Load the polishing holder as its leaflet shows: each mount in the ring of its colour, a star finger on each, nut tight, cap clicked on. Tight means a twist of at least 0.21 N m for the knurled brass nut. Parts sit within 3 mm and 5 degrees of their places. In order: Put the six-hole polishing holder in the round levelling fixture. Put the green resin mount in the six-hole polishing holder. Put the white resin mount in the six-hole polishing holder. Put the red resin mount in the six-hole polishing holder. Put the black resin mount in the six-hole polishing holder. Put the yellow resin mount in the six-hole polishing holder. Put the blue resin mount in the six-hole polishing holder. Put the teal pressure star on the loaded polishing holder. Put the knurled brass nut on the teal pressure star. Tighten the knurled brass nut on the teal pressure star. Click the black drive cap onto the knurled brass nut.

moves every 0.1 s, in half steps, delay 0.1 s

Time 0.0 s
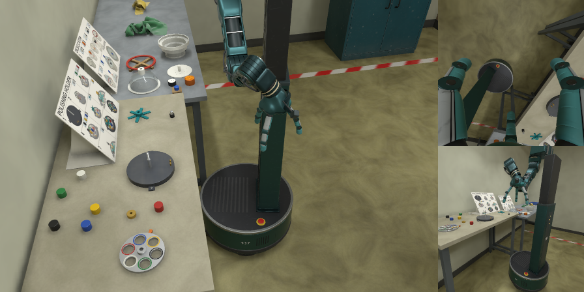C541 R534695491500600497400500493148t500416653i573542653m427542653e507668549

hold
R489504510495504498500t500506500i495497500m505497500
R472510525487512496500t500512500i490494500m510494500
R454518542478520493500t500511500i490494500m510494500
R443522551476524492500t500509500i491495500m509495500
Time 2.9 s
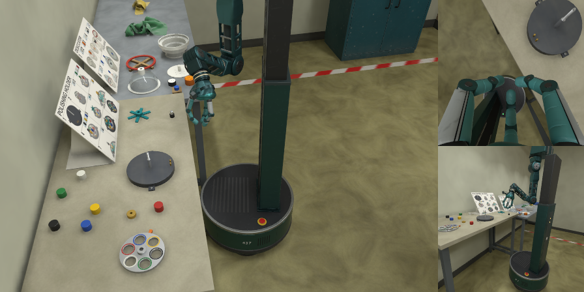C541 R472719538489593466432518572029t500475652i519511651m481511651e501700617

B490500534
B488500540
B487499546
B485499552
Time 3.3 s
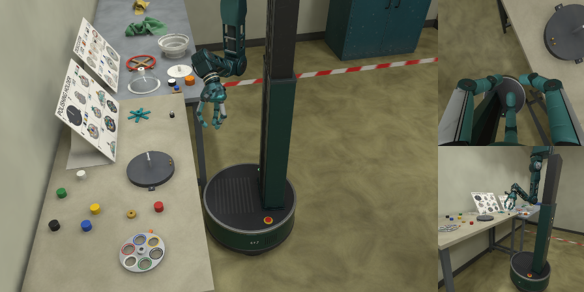C541 R483719534492593465426518565035t500474652i522513652m478513652e504700616

R502500499 B483499557
B481499562
B480499567
B479498572
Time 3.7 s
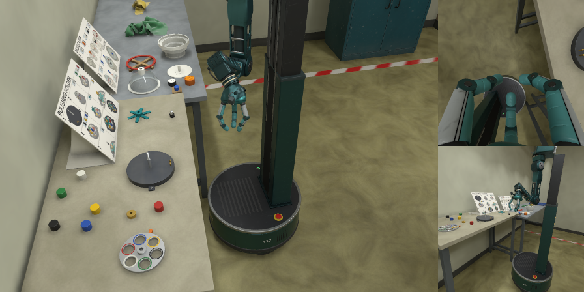C541 R507719530499593464415518550035t500474652i522513652m478513652e512700613

B478498576
B477498579
B475498581
B475498584
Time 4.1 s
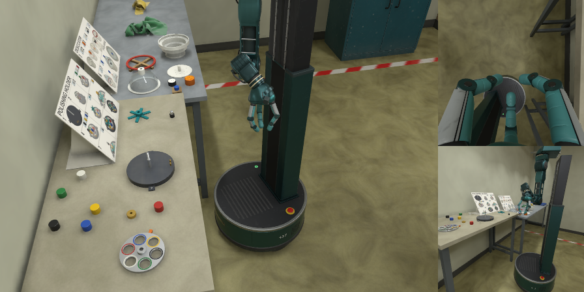C541 R536719530507593465406518529035t500474652i522513652m478513652e522700613

B474498586
B474498588
B473498589
B473497591
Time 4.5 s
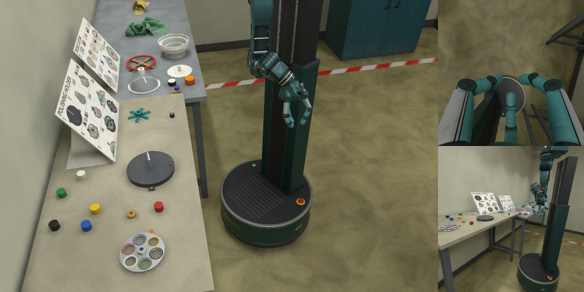C541 R563719537514593467402517508035t500474652i522513652m478513652e530700614

B473497590
B474497588
B474497586
B475497586
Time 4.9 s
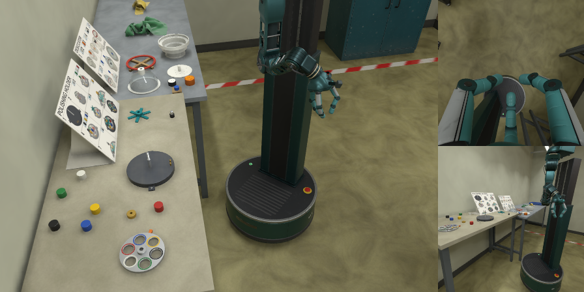C541 R596719555523593473404517480035t500474652i522513652m478513652e543700620

B475498584
B476498580
B476498578
B477498577
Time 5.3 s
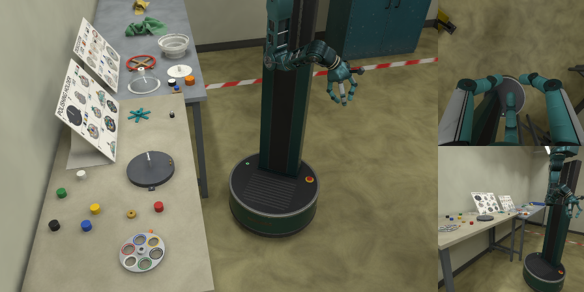C541 R617719576529593479411517458035t500474652i522513652m478513652e551700627

B479498572
B481498566
B482498562
B483498557
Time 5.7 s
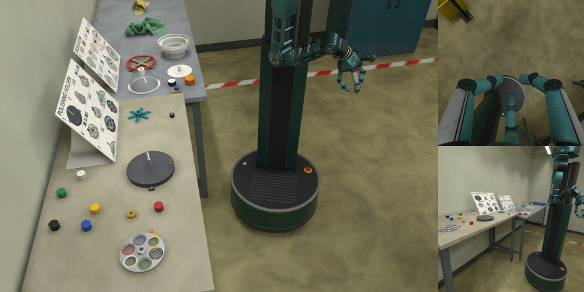C541 R631719597532593485421517441035t500474652i522513652m478513652e556700634

B485498551
B487498545
B488499540
B490499534
